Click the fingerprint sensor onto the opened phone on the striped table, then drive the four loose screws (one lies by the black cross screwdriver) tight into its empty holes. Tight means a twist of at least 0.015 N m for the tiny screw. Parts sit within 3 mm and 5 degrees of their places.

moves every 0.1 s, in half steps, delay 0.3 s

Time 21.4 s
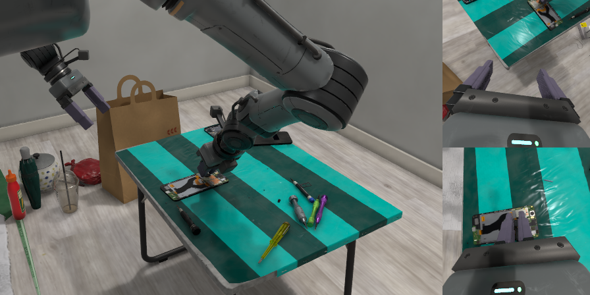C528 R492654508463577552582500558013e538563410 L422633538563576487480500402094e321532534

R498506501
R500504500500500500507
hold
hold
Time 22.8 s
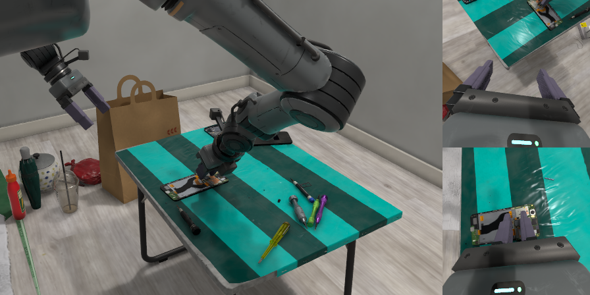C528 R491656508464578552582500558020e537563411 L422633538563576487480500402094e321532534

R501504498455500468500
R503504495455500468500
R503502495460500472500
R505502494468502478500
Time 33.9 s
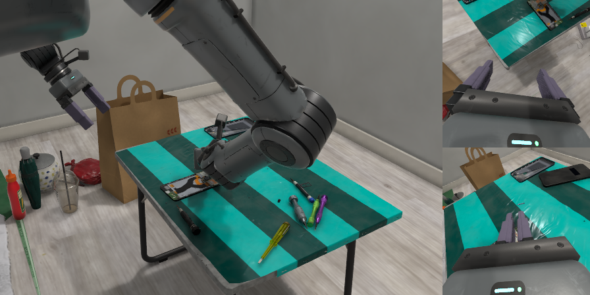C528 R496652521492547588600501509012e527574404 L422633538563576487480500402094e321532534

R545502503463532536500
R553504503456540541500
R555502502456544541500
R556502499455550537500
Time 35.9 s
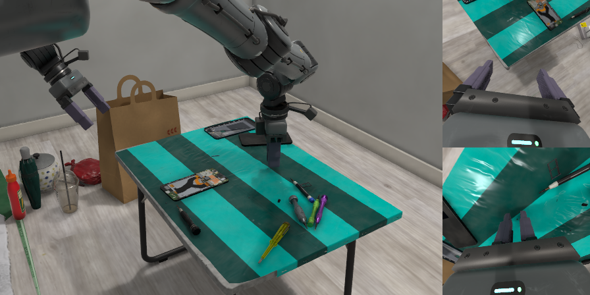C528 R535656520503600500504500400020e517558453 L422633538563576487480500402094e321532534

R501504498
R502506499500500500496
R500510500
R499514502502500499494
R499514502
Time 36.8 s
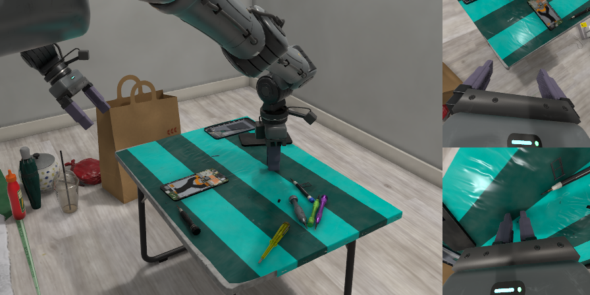C528 R535659520503600500504500400014e515558454 L422633538563576487480500402094e321532534

R500500500500500500486
hold
hold
R500500500
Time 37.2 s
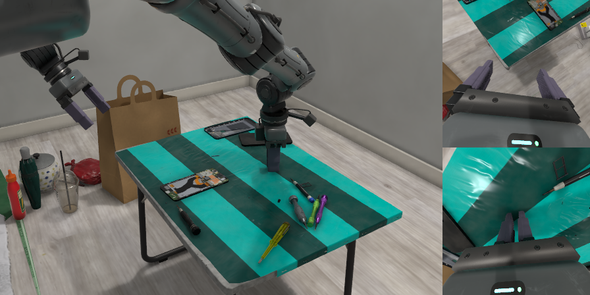C528 R535660521503600500504500400014e514558455 L422633538563576487480500402094e321532534

hold
hold
R500496500500500500509
R498490501502496499500
R491484497508486500500
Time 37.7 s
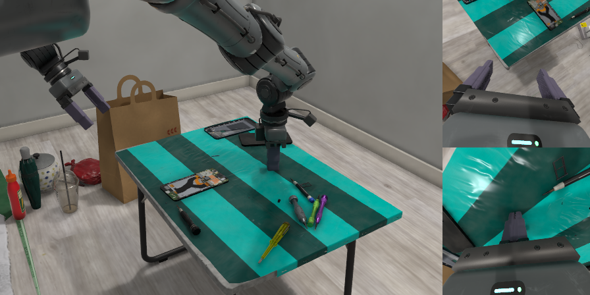C528 R535660521503600500504500400002e514558455 L422633538563576487480500402094e321532534

R483482491516474499500
R473484485525464499500
R466486483529456498500
R457488484534448494500
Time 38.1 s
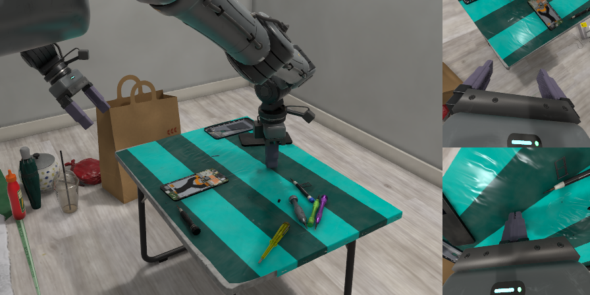C528 R533657521504600505512505401002e518560450 L422633539563576487480500402094e321532534

R450488486540440488500
R445488483545436482500
R444490480547436477500
R444492480549438470500
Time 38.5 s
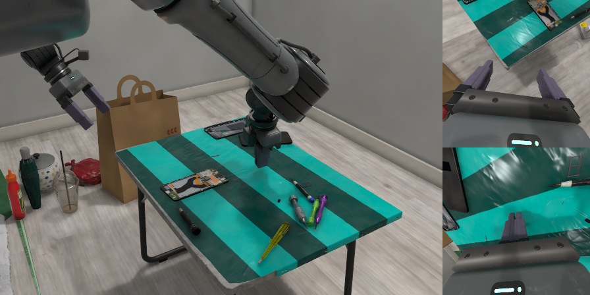C528 R526654517502596529547525415002e528567427 L422633538563576487480500402094e321532534

R444494482550440466500
R445494483551444461500
R449494482552450457500
R454496481547460456500
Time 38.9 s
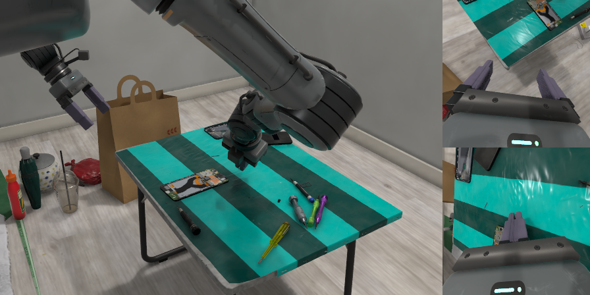C528 R513653512498580560584534458002e535567404 L422633538563576487480500402094e321532534

R464502484539470463500
R476508491529478472500
R491510497518488482500
R498510501
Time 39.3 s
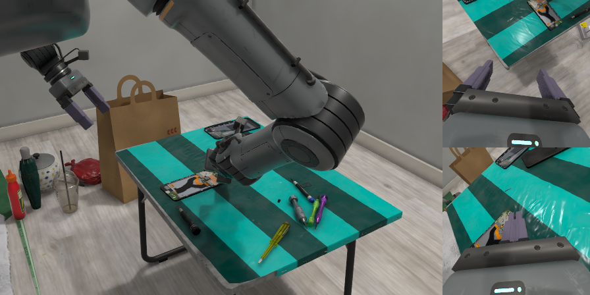C528 R502652507493556583599512500002e534569394 L422633538563576487480500402094e321532534

R501506502502498499500
hold
R502502499
hold
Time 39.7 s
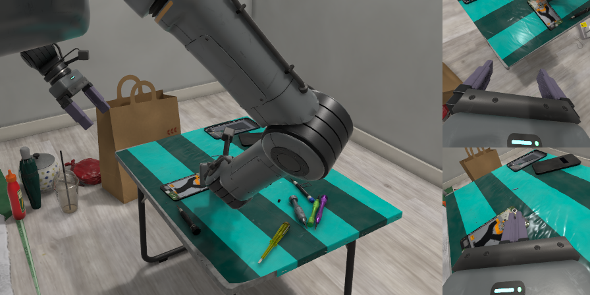C528 R500654507492547588600500509002e530572393 L422633538563576487480500402094e321532534

hold
R502494501500500500490
R506490500
R515490500
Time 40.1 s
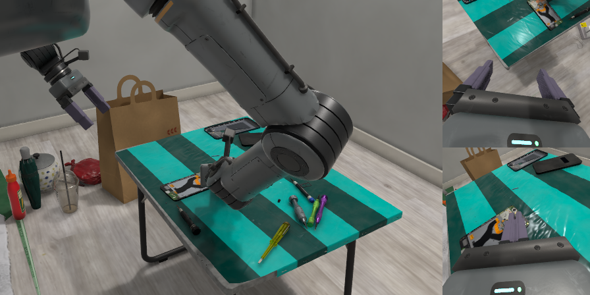C528 R500654506492547588600501509002e530572393 L422633538563576487480500402094e321532534

R519492500
R520496502
R517498501
R513500500
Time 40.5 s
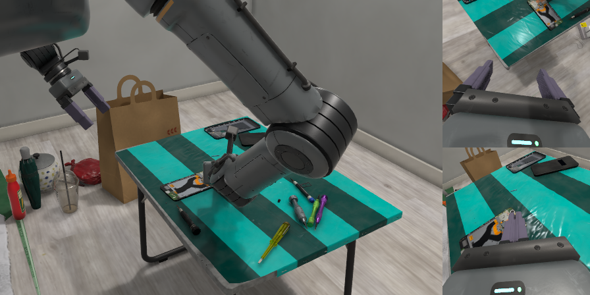C528 R502652507492547588600500509002e531571393 L422633538563576487480500402094e321532534

R508500500
hold
R502500499
hold
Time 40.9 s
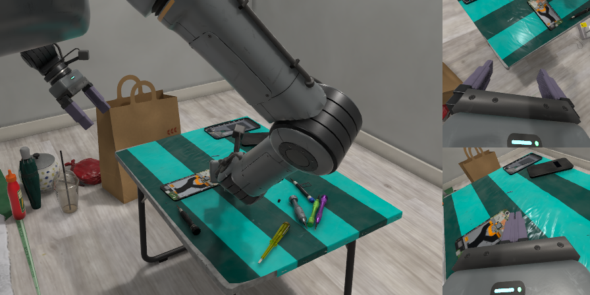C528 R505652507491547588600501509002e533570393 L422633538563576487480500402094e321532534

R500500500499500498510
hold
hold
hold
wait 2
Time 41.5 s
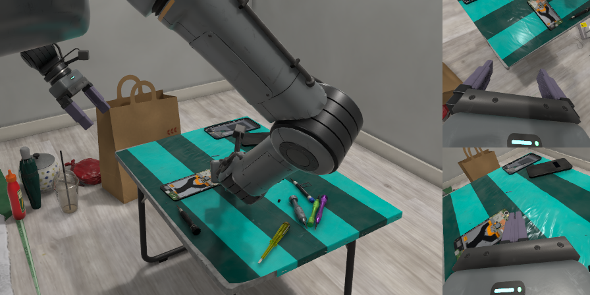C528 R506652507492547588600500509002e533569393 L422633538563576487480500402094e321532534

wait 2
R500500500501502502503
R502496499497504505500
R505492496490506507505
R512494490478514517500
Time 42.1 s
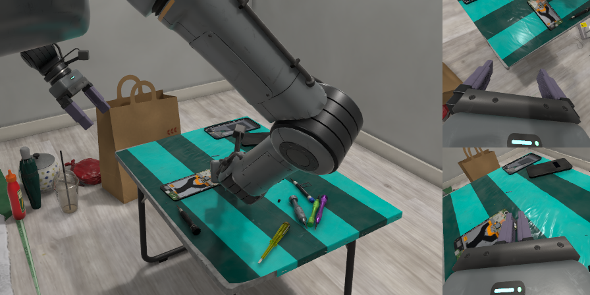C528 R506652507492547588600500509012e533569393 L422633538563576487480500402094e321532534

R518500484469524528500
R525504478459534536500
R523506474451540538500
R527504473448546537500
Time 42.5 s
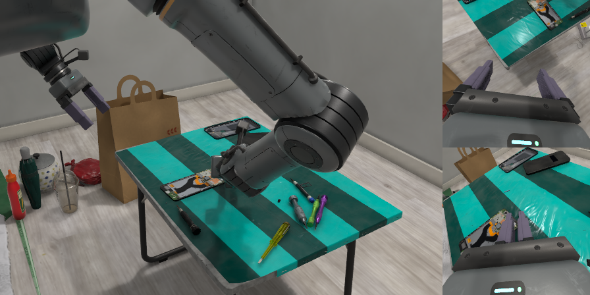C528 R507651506493554584600508503017e535567391 L422633538563576487480500402094e321532534

R527504473450552534500
R527506473451556530503
R524508470449558524500
R524506470449560518500
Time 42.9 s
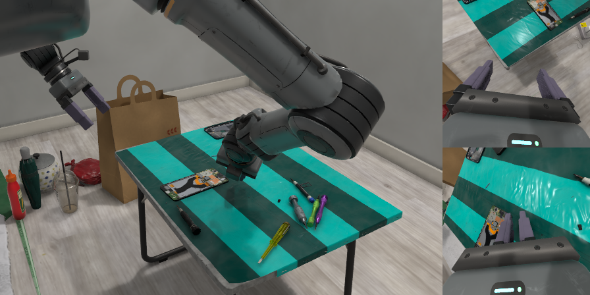C528 R512652500497578562589530466017e539563392 L422633538563576487480500402094e321532534

R525506472452560513500
R520508475459554508500
R514510477466546504500
R505510484475530501500
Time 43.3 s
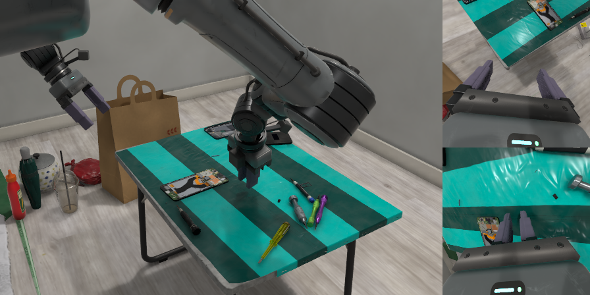C528 R518653493502595530558523422020e537565403 L422633538563576487480500402094e321532534

R499510490485516500500
R497508497494508500500
R498506501
hold
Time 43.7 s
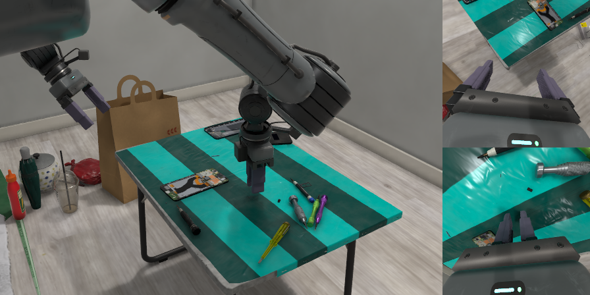C528 R522655489503600504528503404020e533567415 L422633538563576487480500402094e321532534

hold
hold
R500504500
R500506500500500500496
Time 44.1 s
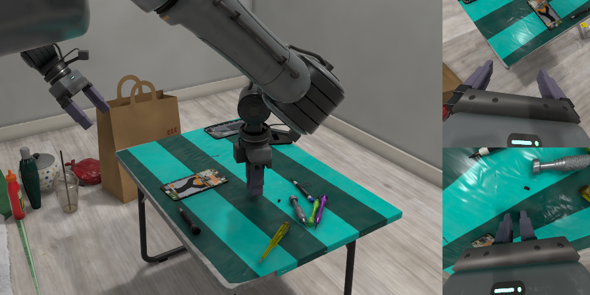C528 R521656488504600501524500403020e532567417 L422633538563576487480500402094e321532534

R500510500
R500514500500500500494
R500514500
R502512499
R500508500
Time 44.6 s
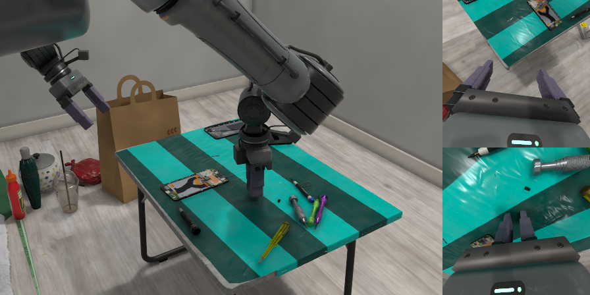C528 R521657488504600501524500403020e532568418 L422633538563576487480500402094e321532534

R499504498
R500502500
hold
hold
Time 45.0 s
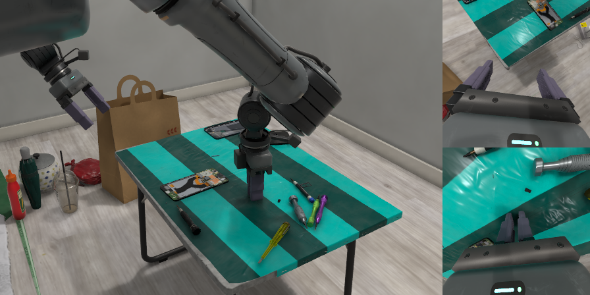C528 R522660488504600501524500403014e531568418 L422633538563576487480500402094e321532534

R500500500500500500486
hold
hold
hold
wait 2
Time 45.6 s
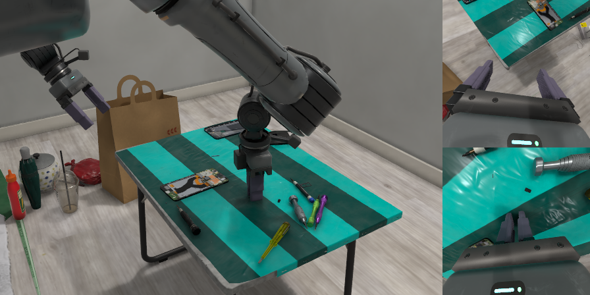C528 R522660488504600501525500403014e531568418 L422633538563576487480500402094e321532534

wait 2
R498496501500498500509
R496490501502496501500
R491484505509488501500
R482480510516478499500
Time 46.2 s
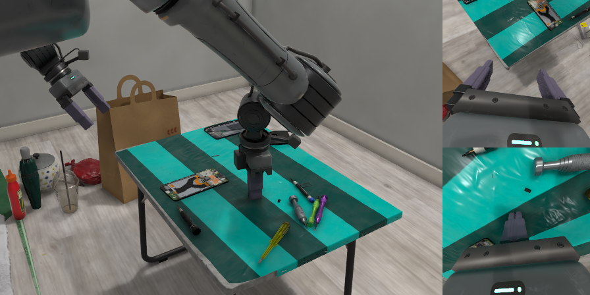C528 R522660488504600501525500403002e531568418 L422633538563576487480500402094e321532534

R467482516527464498500
R456484520536452495500
R449486524543444491500
R445486525546440486500
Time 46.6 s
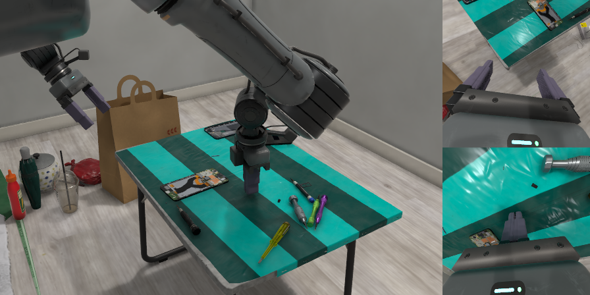C528 R518656490503599511537509408002e533568414 L422633538563576487480500402094e321532534

R446488527549442481500
R446492527551444476500
R446494527552448472500
R445496525551450468500
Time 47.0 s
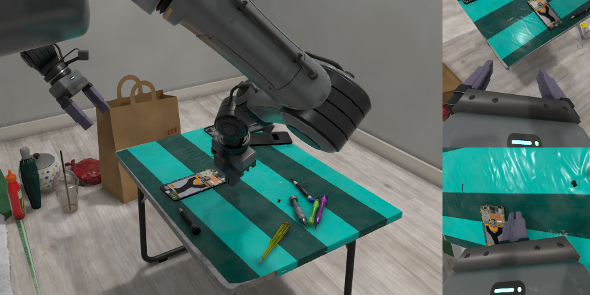C528 R507653495500591542573529438002e537566400 L422633538563576487480500402094e321532534

R447496525551454461500
R450496522550460459500
R462502518542470466500
R472508513530480474500
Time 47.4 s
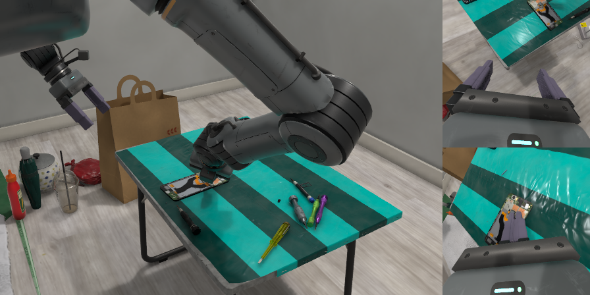C528 R495652501495570572596524483002e536567394 L422633538563576487480500402094e321532534

R486510509518488484500
R495510504508494493500
R500508500503498497500
hold
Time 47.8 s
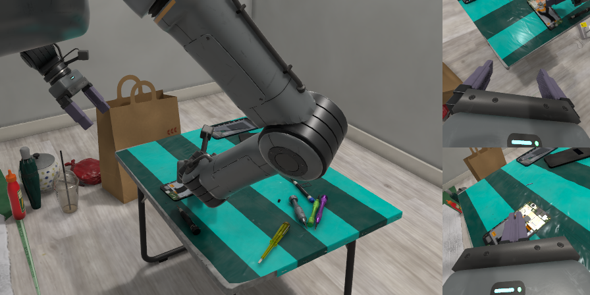C528 R487653504492549587600502507002e529573395 L422633538563576487480500402094e321532534

hold
R501500502
hold
hold
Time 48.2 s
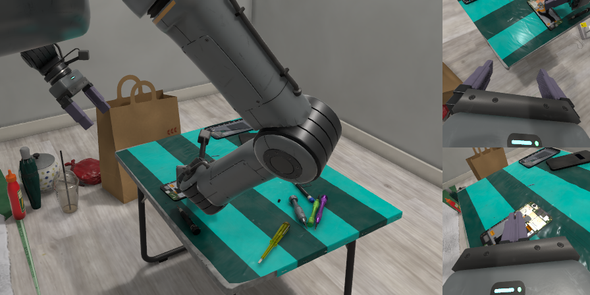C528 R487654505492547588600500509002e528575396 L422633538563576487480500402094e321532534

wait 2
R502496499500500500490
R506490500
R513490502
R518492503
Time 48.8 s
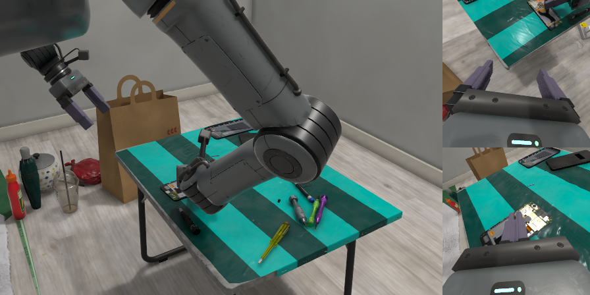C528 R487654505492547588600500509002e528575396 L422633538563576487480500402094e321532534

R520496502
R518500503
R513500502
R509500501
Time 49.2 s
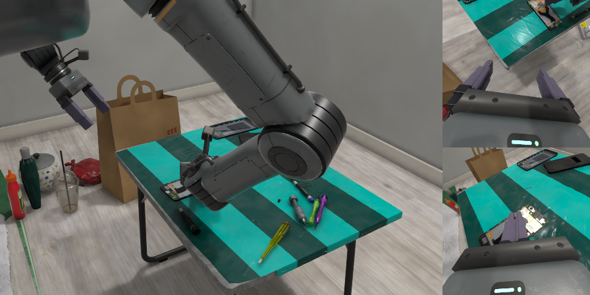C528 R489652505492547588600500509002e529573395 L422633538563576487480500402094e321532534

hold
hold
hold
R500498500500500500510
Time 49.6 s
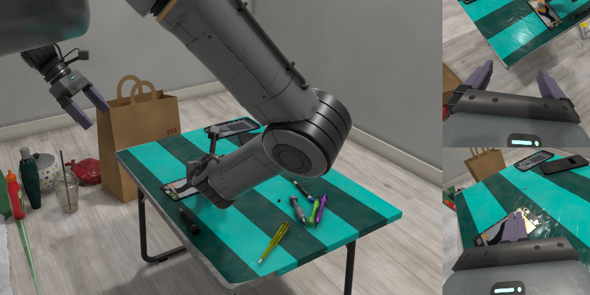C528 R493652506492547588600500509002e530572395 L422633538563576487480500402094e321532534

hold
R501500502
hold
R500500500
hold
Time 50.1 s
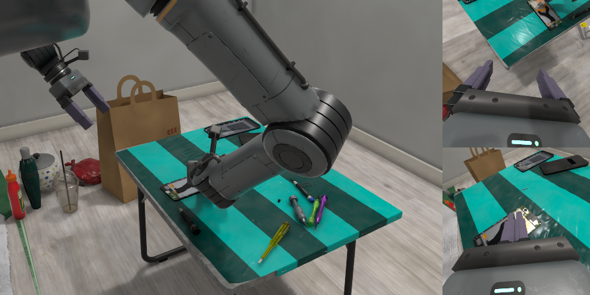C528 R493652506492547588600500509011e531572395 L422633538563576487480500402094e321532534

hold
R498496499497502505500
R496492495493506511505
R492494488481514520500
R486498481472524532500
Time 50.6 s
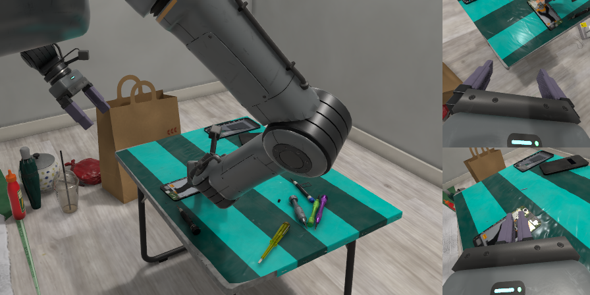C528 R493652506492547588600500509012e531572395 L422633538563576487480500402094e321532534

R480502475464536540500
R476504470457544545500
R475504466453550546500
R477504465455554543500
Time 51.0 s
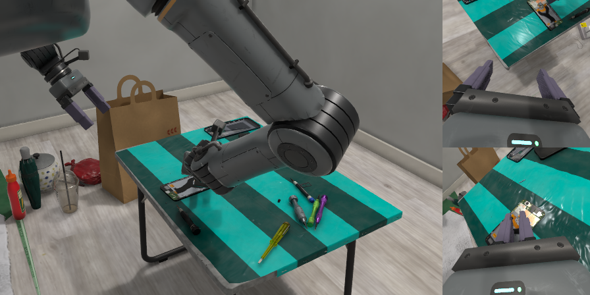C528 R490651503494560580598520492017e532570393 L422633538563576487480500402094e321532534

R475504468455558537500
R473506466456562532503
R473508466456564528500
R475508466457564524500
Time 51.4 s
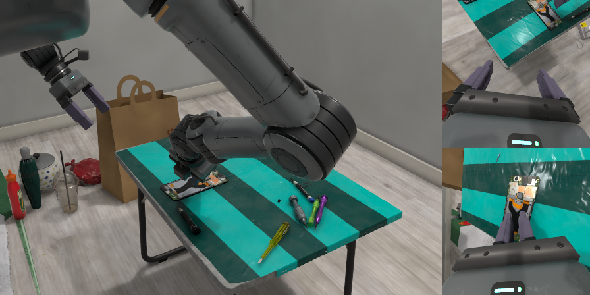C528 R485652495498582557575539447017e531571392 L422633538563576487480500402094e321532534

R477506467461564516500
R478508469463562509500
R477508474466554506500e346558543
R478506484475544506500e318546527
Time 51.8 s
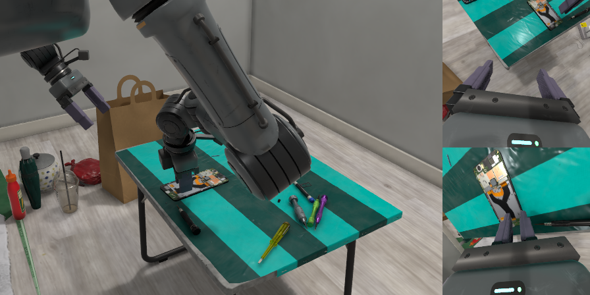C528 R480653488501596529532527409020e518582396 L422633538563576487480500402094e321532534

R480510483478536503500e324528512
R480514477482526501500
R485512486489516499500
R495506497496508499500
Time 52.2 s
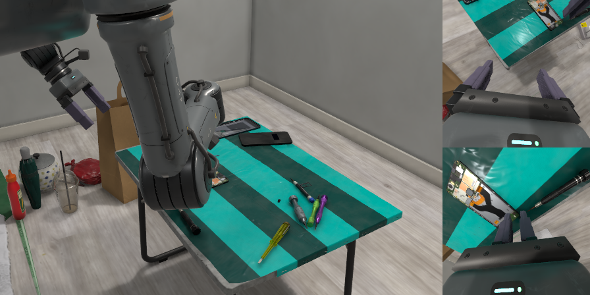C528 R476654483503600507494508400020e486594403 L422633539563576487480500402094e321532534

R503504503e499500496
R499502502e500500494
Re501500496
hold
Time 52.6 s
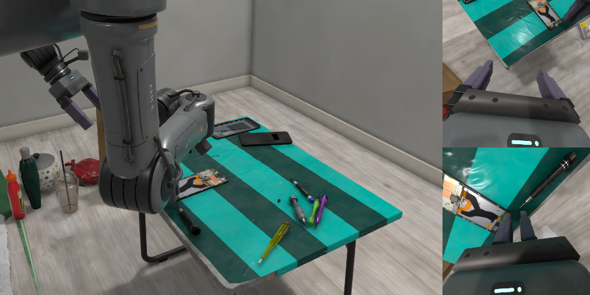C528 R474655481504600500483500402020e472595403 L422633538563576487480500402094e320532534

hold
hold
hold
R494502500499494502500
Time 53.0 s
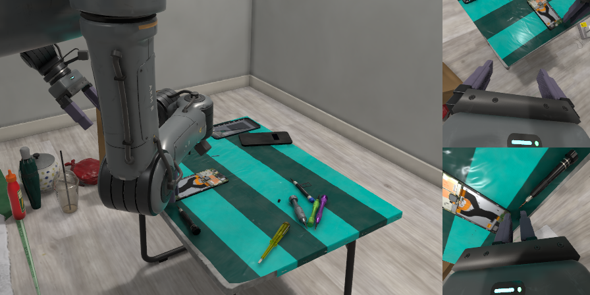C528 R473656481503600500483500401020e472595403 L421633538563576487480500402094e320532534

R487504500499490504495
R482506501501486504500e504500493
R482508501501482504492e507500489
R484512501500484506500e506498494
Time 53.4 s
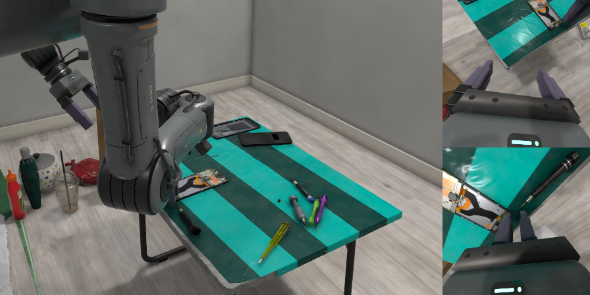C528 R473656481502600499486500401020e471595403 L422633538563576487480500402094e320532534

R484512501500486506500
R490512501
R496510501501496502500
R500506500
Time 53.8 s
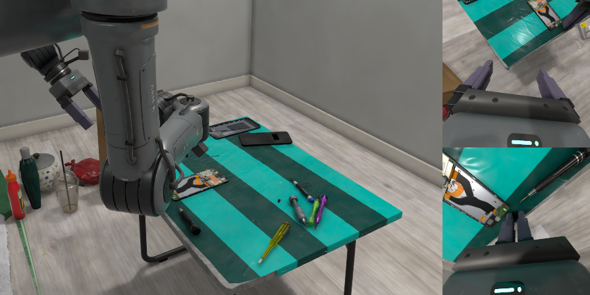C528 R469658481498600500497500400012e472595402 L422633538563576487480500402094e320532534

R500504500500500500500
hold
hold
R500500500500500500488
